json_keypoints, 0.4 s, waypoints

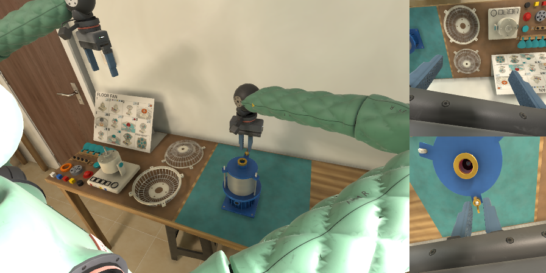R 713 -84 1025, 0 0 -100, -21 98 0, 19. L 516 350 1334, 0 0 -100, 8 100 0, 110. Base. Camera 107 -363 1571, 64 49 -59, 56 -82 -8
{"right": {"points": [713.0, -83.6, 1145.5, 717.1, -102.6, 1025.5, 709.0, -64.5, 1025.5]}, "left": {"points": [515.3, 350.0, 1454.3, 520.5, 414.5, 1334.1, 510.6, 284.9, 1334.5]}, "base": [0.0, 0.0, 0.000]}

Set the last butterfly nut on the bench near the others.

{"right": {"points": [721.7, -85.7, 1133.3, 727.3, -112.0, 1013.3, 716.1, -59.2, 1013.4]}, "left": {"points": [516.0, 350.1, 1454.0, 521.2, 414.6, 1333.9, 511.3, 284.9, 1334.2]}, "base": [0.2, 0.0, 0.000]}
